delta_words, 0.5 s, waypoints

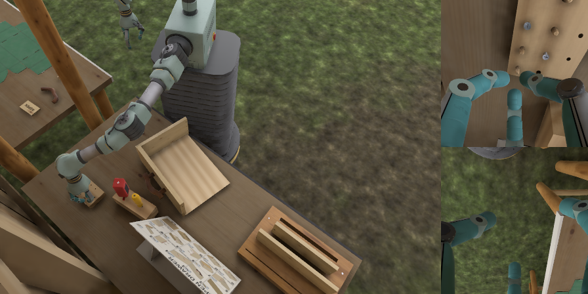R -439 1136 1355, 2 100 -1, -94 2 -34, 90, tips 0 -32 146, 54 32 147, -55 32 147. L -564 1308 522, 1 98 -18, -2 18 98, 15, tips 0 15 146, 13 -8 147, -13 -8 146. Base. Camera 2141, 2 86 52, 100 -2 0

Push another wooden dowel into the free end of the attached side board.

R right 0 tipaway 0 open 1t500500500i500500501m500500500 L down 22 near 2 tipaway 0 close 4t500498501i499501501m501501501 B500500500
